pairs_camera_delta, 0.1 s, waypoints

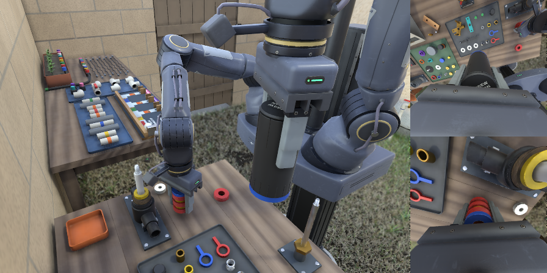R -65 183 691, 0 85 52, -81 -31 50, 45. L 95 9 341, 0 85 52, -13 -51 85, 57. Base. Camera 556, 0 -85 -52

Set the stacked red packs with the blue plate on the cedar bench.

R: position x=+4 y=+21 z=+13 rotation rx=-0.2 ry=-0.5 rz=-0.3 grip=-8 | L: position x=+0 y=+0 z=+0 grip=-10 | base forward=+1 left=+0 turn_left=+0.0
